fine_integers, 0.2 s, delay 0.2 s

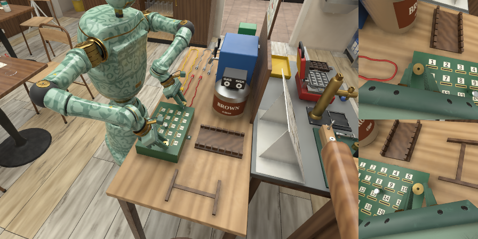R 560 -379 97, 46 35 -81, 61 -80 0, 26. L 509 -101 92, 57 8 -82, 14 -99 0, 27. Base. Camera 859 -847 769, -32 64 -69, 89 45 0
55964,-37913,9685,-26726,-9002,-8542,2642,50935,-10121,9200,-29524,-2062,-9282,2661,0,0,0

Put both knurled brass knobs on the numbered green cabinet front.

56104,-37816,8781,-26724,-9006,-8557,0,50894,-10134,8244,-29530,-2052,-9291,0,12,21,-1
